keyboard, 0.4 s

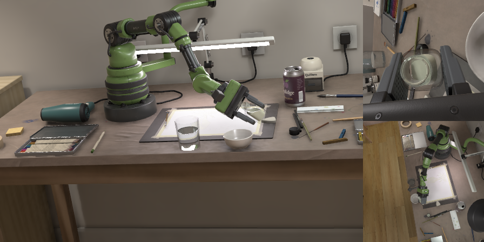R 139 569 1593, 78 47 -41, -60 74 -30, 41. Camera 648, -4 34 94, 99 12 0

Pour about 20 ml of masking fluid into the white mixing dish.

> a10 f1 s8 e4 l1 x8
